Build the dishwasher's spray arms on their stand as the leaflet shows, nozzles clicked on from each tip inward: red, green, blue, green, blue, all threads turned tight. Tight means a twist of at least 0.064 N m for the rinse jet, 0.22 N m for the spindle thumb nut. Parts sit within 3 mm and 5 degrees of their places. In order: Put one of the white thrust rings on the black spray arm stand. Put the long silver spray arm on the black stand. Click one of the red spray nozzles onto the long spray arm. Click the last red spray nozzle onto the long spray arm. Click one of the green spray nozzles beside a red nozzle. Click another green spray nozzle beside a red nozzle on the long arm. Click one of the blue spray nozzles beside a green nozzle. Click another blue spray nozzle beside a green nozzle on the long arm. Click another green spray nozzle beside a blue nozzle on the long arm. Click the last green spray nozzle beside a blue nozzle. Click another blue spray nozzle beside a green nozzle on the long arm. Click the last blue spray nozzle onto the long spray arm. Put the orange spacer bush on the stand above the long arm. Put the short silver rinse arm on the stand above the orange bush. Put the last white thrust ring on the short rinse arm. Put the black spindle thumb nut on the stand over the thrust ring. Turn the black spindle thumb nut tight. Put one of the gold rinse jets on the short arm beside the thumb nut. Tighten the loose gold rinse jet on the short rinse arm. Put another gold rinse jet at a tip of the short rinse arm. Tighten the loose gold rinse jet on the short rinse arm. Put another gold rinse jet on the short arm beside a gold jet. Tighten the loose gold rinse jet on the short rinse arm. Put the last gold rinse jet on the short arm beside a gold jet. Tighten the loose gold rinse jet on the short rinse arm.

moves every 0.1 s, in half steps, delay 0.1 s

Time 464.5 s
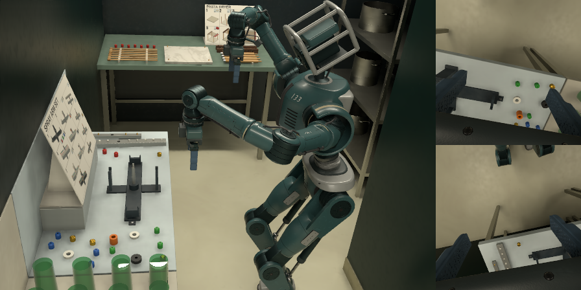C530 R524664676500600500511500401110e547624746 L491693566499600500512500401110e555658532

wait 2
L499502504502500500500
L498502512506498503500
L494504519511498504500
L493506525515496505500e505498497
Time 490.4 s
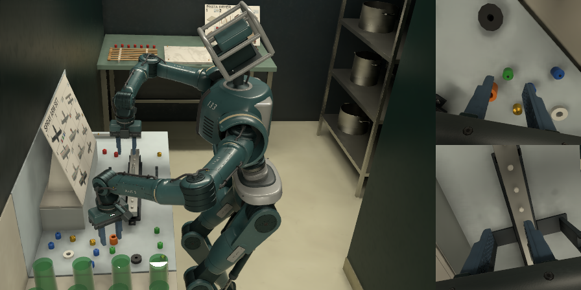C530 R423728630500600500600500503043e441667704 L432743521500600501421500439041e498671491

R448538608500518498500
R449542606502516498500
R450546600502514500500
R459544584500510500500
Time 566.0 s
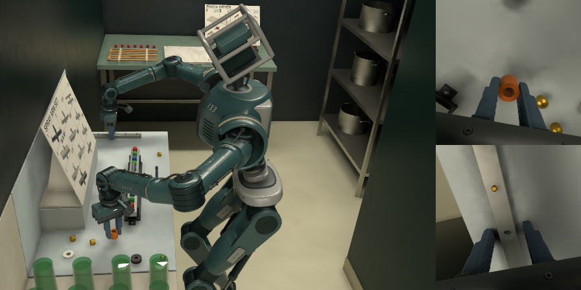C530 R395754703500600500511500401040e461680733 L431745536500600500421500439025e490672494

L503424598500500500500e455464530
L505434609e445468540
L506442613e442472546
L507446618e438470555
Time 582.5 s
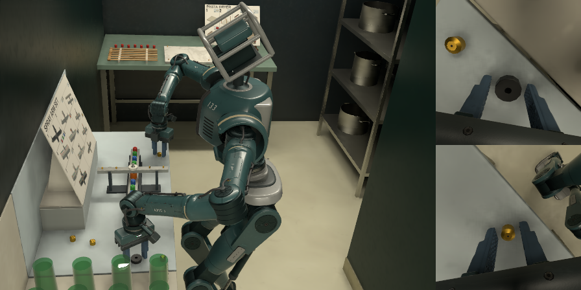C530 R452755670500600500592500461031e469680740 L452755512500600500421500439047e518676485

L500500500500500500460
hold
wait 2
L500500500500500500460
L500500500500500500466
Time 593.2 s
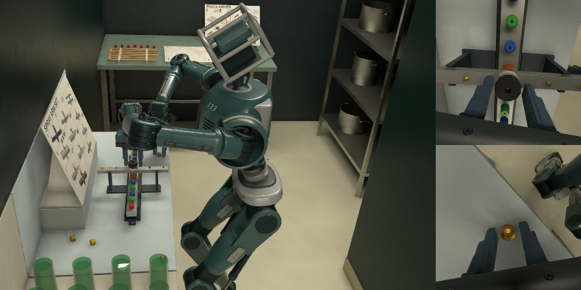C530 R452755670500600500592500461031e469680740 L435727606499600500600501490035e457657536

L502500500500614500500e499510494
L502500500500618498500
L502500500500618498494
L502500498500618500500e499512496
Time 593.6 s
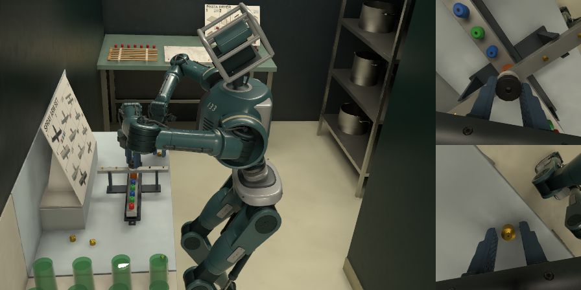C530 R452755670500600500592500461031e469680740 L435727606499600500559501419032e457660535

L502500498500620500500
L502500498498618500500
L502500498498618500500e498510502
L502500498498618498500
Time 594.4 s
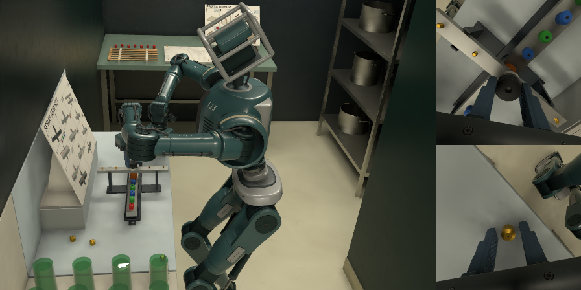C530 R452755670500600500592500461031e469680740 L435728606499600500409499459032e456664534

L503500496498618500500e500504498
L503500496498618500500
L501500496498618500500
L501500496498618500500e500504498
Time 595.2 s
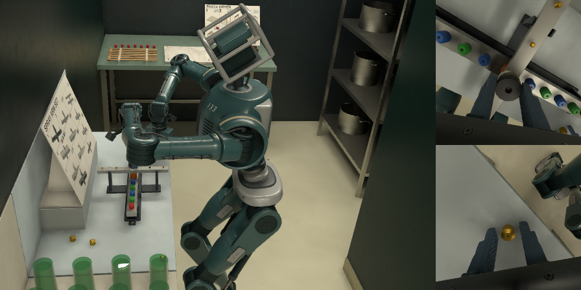C530 R452755670500600500592500461031e469680740 L435728606499600500479499598032e456667533

L500500498498618500500
L500500498498618500500
L500500500500620500500e500500498
L500500500500612500500
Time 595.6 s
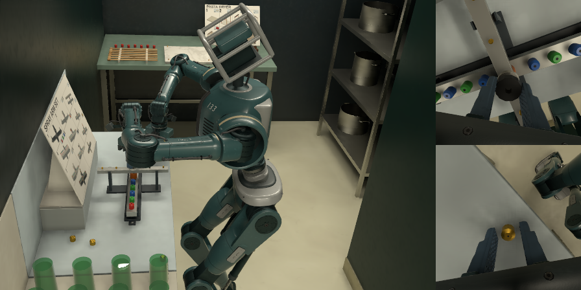C530 R452755670500600500592500461031e469680740 L435728606499600500563500578032e456669533

L500500500500570500500
hold
hold
hold
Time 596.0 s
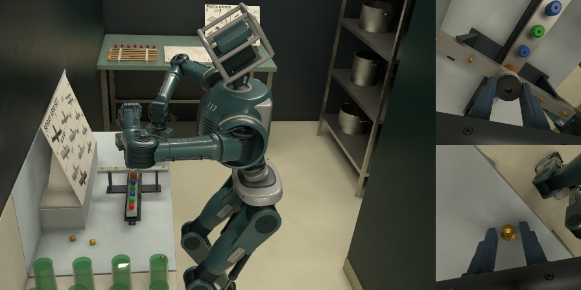C530 R452755670500600500592500461031e469680740 L435728606499600500589501545032e456669533

L500500500500450500510
L500500500500402500509
L500500500500384500500e499494504
L500500500500382500500
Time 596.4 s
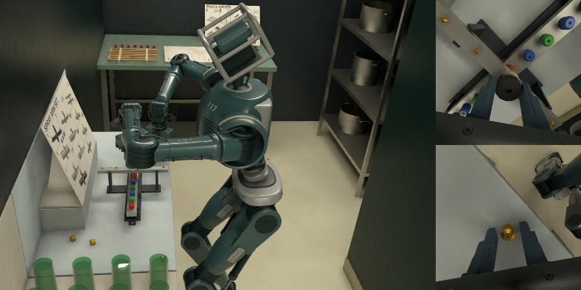C530 R452755670500600500592500461031e469680740 L435728606499600500560500580032e456669533

L500500500500380500500e500492502
L500500500500380500500
L500500500500382500500e499492504
Re502508500 L500502500500382500500
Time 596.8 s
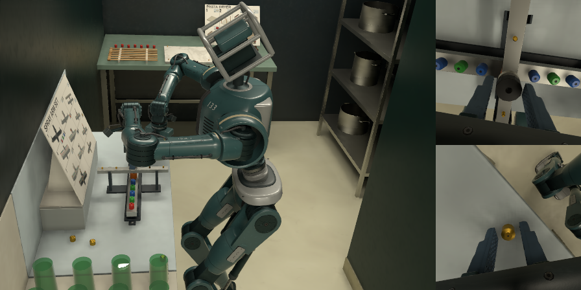C530 R452755670500600500592500461031e469679739 L435728606499600500474499597041e456667533

L500500500500382500500
L500500500500382500500e502488500
L500498500500382500500
L500500500500382500500
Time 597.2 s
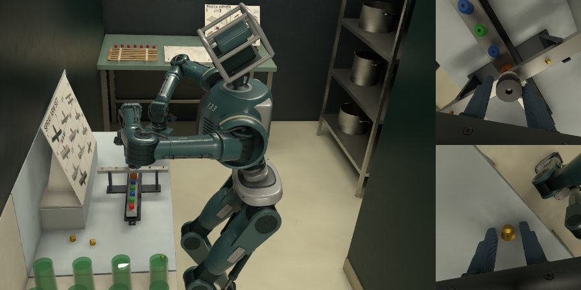C530 R452755670500600500592500461031e469680740 L435728606499600500409499541041e456665534

L500500500500382500500
L500500500500382500500e500490502
L500500500500382500500
L500500500500382500500e502486500
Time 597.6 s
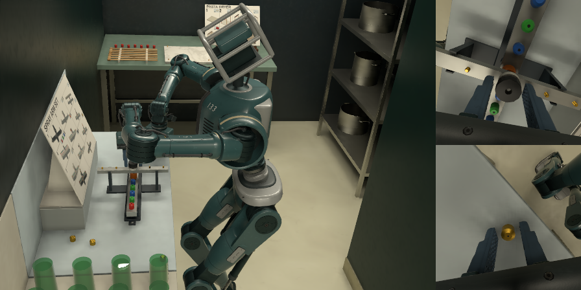C530 R452755670500600500592500461031e469680740 L435728606499600500411499455041e456664534

L500500498500382500500
L500500500500382500500
L500500500500382500500e502488500
L500500500500382500500
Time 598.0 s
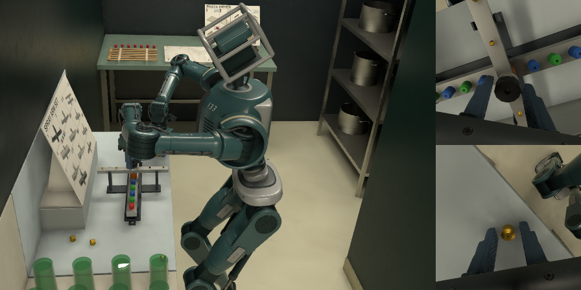C530 R452755670500600500592500461031e469680740 L435728606499600500479500402041e456662535

L500500500500382500500
L500500500500382500500e502486500
L500500500500382500500
L500500500500382502500
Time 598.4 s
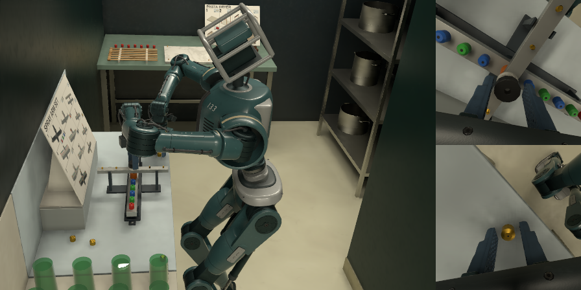C530 R452755670500600500592500461031e469680740 L435728606499600500563500422041e457659535

L500500500500382502500
L500500500502390500500e504482503
L500500500502430500500
hold
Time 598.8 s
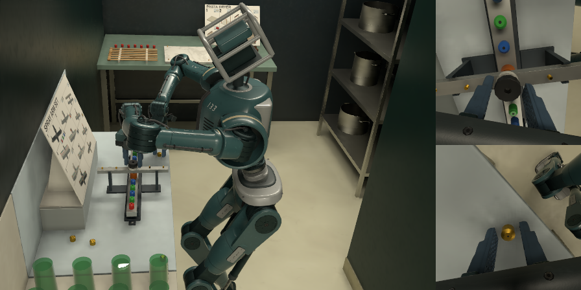C530 R452755670500600500592500461031e469680740 L435728605499600500600501493041e457656536

L500500500500496500500
hold
hold
L500500500500550500486
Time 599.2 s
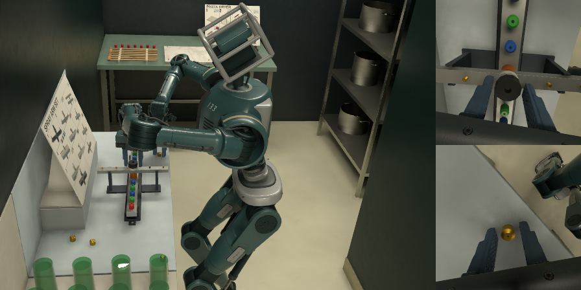C530 R452755670500600500592500461031e469680740 L435728606499600500600501498041e457656536

L500500500500600500500
L500500500500618500500
L502500500498618500500e498510498
L502500500498618500500
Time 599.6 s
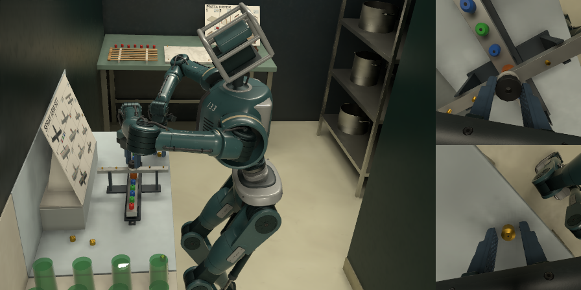C530 R452755670500600500592500461031e469680740 L435728606498600500567501426033e457659535

L502500498498618498493
L502500498500620498504e498512500
L504500499498620498500
L504500499498618500500
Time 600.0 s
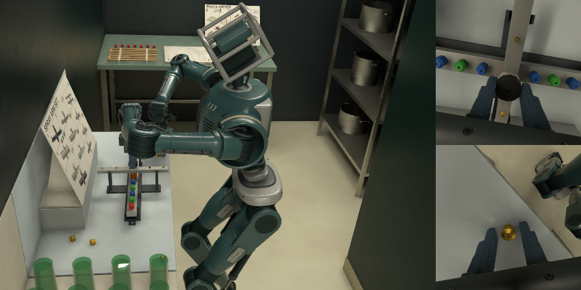C530 R452755670500600500592500461031e469680740 L435728606498600500484500401033e456662534

L502500498498618500500e501506496
L502500498498618500500
L503500496498618500500
L503500496498618500500e498508502
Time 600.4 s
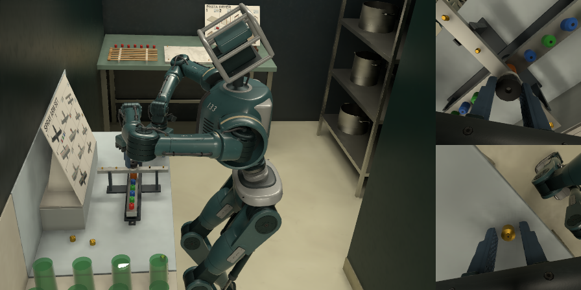C530 R452755670500600500592500461031e469680740 L435728606499600501414499450033e456665534

L503500496498620500500
L503500496498620500500e500500498
L501500496498618500500
L501500496498618500500
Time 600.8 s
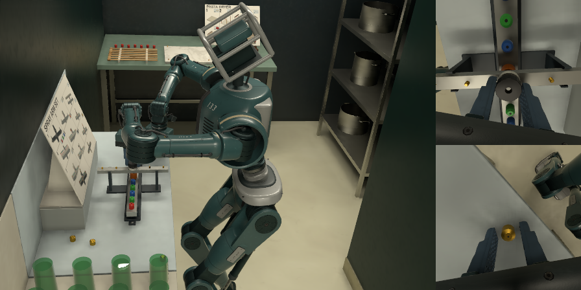C530 R452755670500600500592500461031e469680740 L435728606499600501407499536033e456666534

L501500496498618500500
L501500496498618502500e500502500
L500500498498618502500
L500500498498618500500
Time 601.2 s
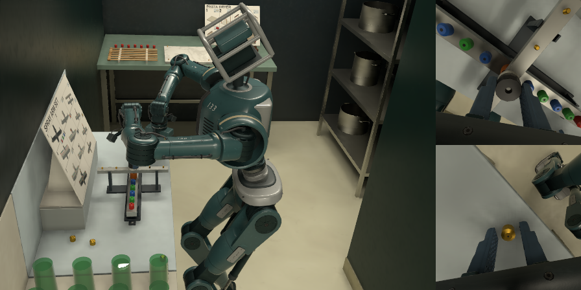C530 R452755670500600500592500461031e469680740 L435728606499600500469499595033e456668534

L500500498498618500500e500500498
L500500498498620500500
L500500498498620500500
L500500500500618500500
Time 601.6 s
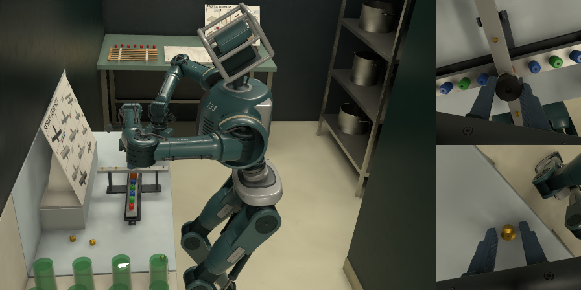C530 R452755670500600500592500461031e469680740 L435728606499600500555500584033e456669533

L500500500500610500500e500500500
L500500500500570500500
hold
hold
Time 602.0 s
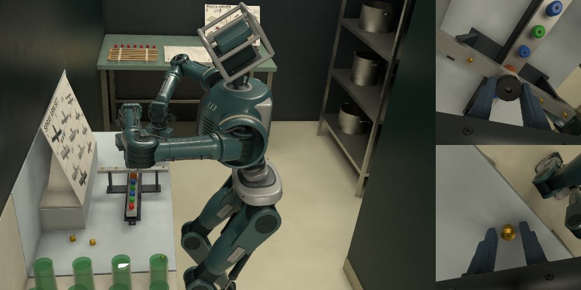C530 R452755670500600500592500461031e469680740 L435728606499600500590501544033e456669533

hold
L500500500500450500510
L500500500500402500508
L500500500500384500500e499494504
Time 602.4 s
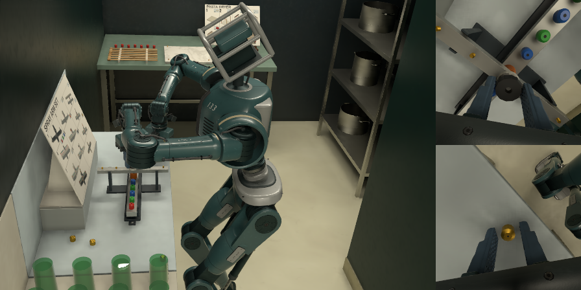C530 R452755670500600500592500461031e469680740 L435728606499600500568501573041e456669533

L500500500500382500500
L500498500500382500500
L500498500500382500500e499492504
L500500500500380500500
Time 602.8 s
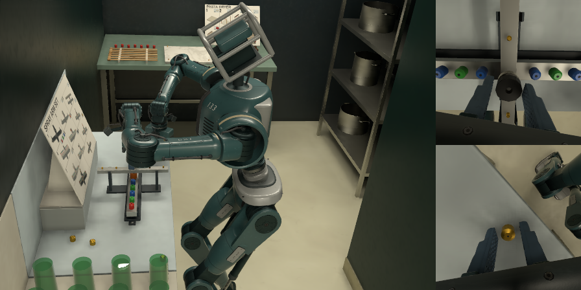C530 R452755670500600500592500461031e469680740 L435728606499600500486500599041e456668533

L500500500500380500500e502488502
L500502500500382500500
L500500500500382500500
L500498500500382500500
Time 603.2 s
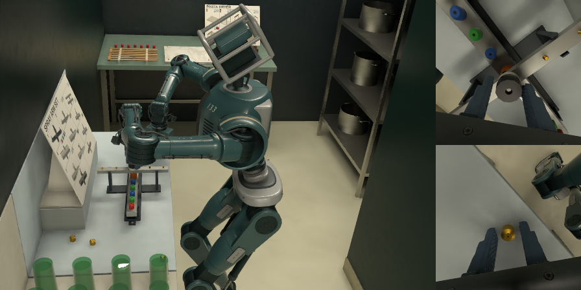C530 R452755670500600500592500461031e469681740 L435728606499600500414499551041e456666534

L500500500500382500500e500490502
L500500500500382500500
L500500500500382500500
L500502500500382500500e502488500
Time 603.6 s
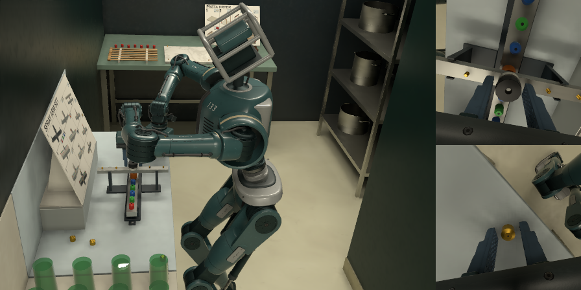C530 R452755670500600500592500461031e469680740 L435728606499600500406499465041e456665534

L500500500500382500500
L500498500500382500500
L500500500500382500500
L500500500500382500500e502486500
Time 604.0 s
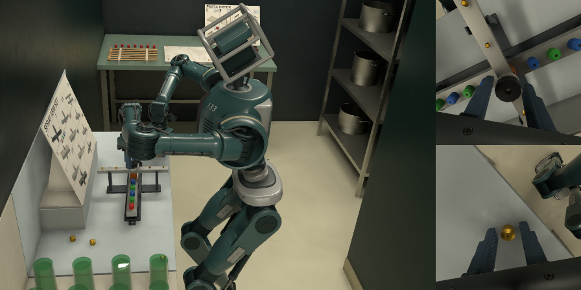C530 R452755670500600500592500461031e469680740 L435728606499600500468499405041e456663534

L500500500500382500500
L500500500500382500500
L500500500500380500500
L500500500500382502500e502484502
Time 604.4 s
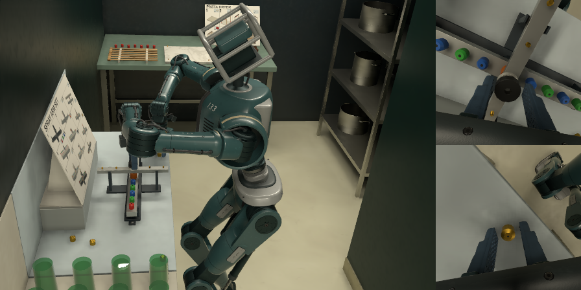C530 R452755670500600500592500461031e469680740 L435728606499600500554500416041e457661535

L500500500500382502500
L500500500500382500500
L500500500502390500500e504484501
L500500500502432500500
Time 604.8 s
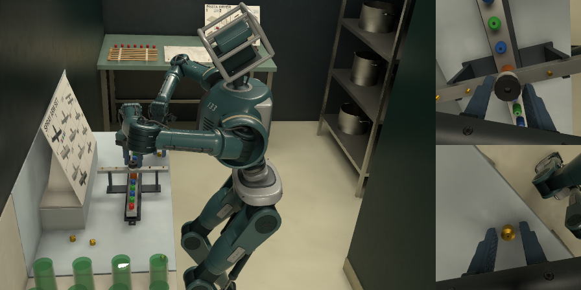C530 R452755670500600500592500461031e469680740 L435728606499600500599501486041e457657536

L500500500500476500500
L500500500
hold
L500500500500508500486
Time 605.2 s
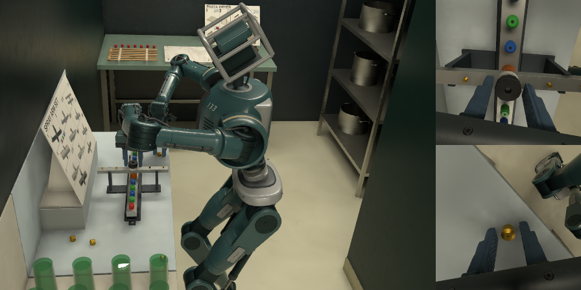C530 R452755670500600500592500461031e469680740 L435728606499600500600501497041e457657536

L500500500500550500500
L500500500500594500500
L502500500500614500500
L502500500500618500500e498510498
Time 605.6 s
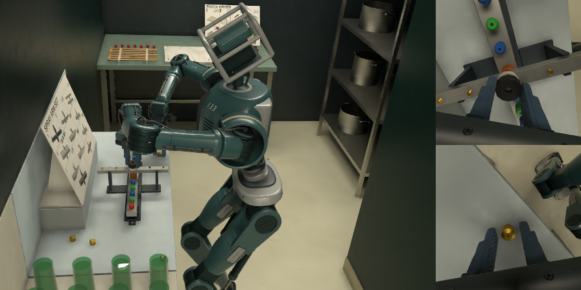C530 R452755670500600500592500461031e469680740 L435728606499600500582501443032e457660535

L502500500500618500494
L502500498498618500500
L502500498498618500500e498512500
L502500498498620498500
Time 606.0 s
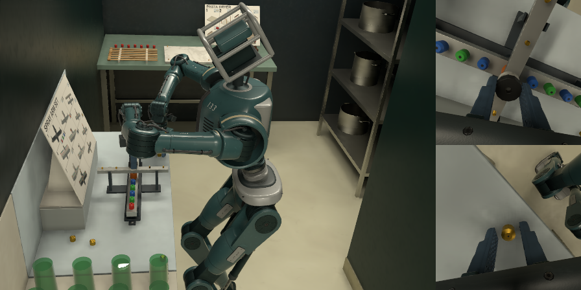C530 R452755670500600500592500461031e469680740 L435728606498600500507501400032e456662534

L502500498498620498500e500504498
L502500498498618500500
L502500498498618500500
L502500498498618500500
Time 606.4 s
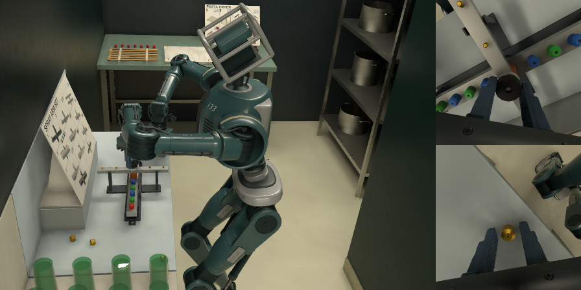C530 R452755670500600500592500461031e469680740 L435728606499600500427499432032e456664534

L503500496498618500500e501502496
L503500496498618500500
L503500496498618500500
L503500496500618500500e501504496
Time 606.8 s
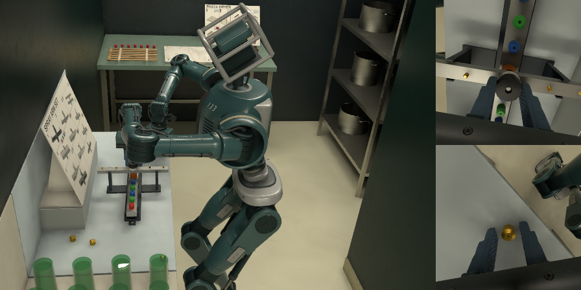C530 R452755670500600500592500461031e469680740 L435728606499600500401499514032e456666534

L500500498500618500500
L500500498498618500500
L500500498498618500500
L500500498500620500500e500504498
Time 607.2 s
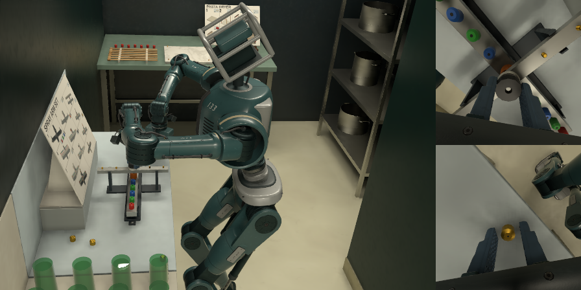C530 R452755670500600500592500461031e469680740 L435728606499600500449499586032e456668534

L500500498500620500500
L500500498498618500500
L500500498500618500500e500502500
L500500498500618500500
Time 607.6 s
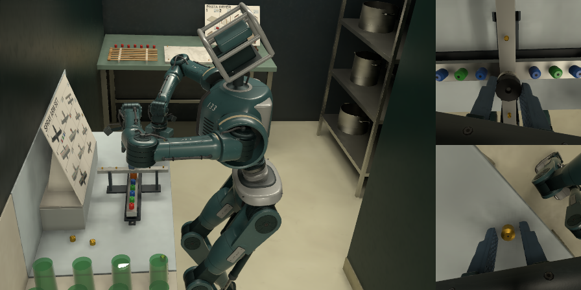C530 R452755670500600500592500461031e469680740 L435728606499600500535500594032e456669533

L500500500500618500500
L500500500500610500500
L500500500500570500500e500498502
hold
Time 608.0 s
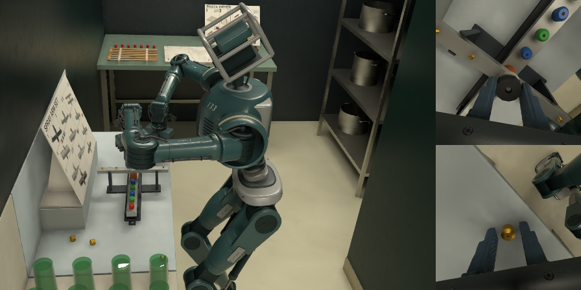C530 R452755670500600500592500461031e469680740 L435728606499600500589501546032e456670533

hold
hold
L500500500500450500510
L500500500500402500509
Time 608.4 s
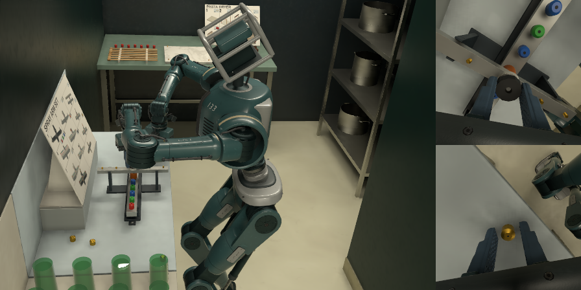C530 R452755670500600500592500461031e469680740 L435728606499600500582501557033e456669533

L500500500500384500500e499494504
L500500500500382500500
L500500500500382500500
L500500500500382500500e499494504
